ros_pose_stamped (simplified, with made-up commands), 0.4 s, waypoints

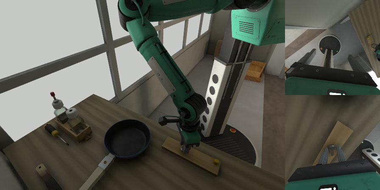R 327 -521 38, -1 0 -100, -100 9 1, 28. L 348 -5 461, 0 0 -100, 0 -100 0, 110. Base. Camera 645 -724 542, -81 12 -57, 19 98 -6
right_pose: {position: {x: 0.3275, y: -0.5209, z: 0.0380}, orientation: {x: 0.676, y: -0.737, z: -0.004, w: 0.002}}
right_gripper: {position: 0.0283}
left_pose: {position: {x: 0.3476, y: -0.0048, z: 0.4606}, orientation: {x: -1.000, y: 0.000, z: -0.001, w: 0.000}}
left_gripper: {position: 0.1100}
base: {forward: 0.0000, left: 0.0000, turn_left: 0.000}

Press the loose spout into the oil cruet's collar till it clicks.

right_pose: {position: {x: 0.3277, y: -0.5208, z: 0.0378}, orientation: {x: 0.676, y: -0.737, z: 0.000, w: 0.003}}
right_gripper: {position: 0.0045}
left_pose: {position: {x: 0.3476, y: -0.0047, z: 0.4605}, orientation: {x: -1.000, y: 0.000, z: -0.001, w: 0.001}}
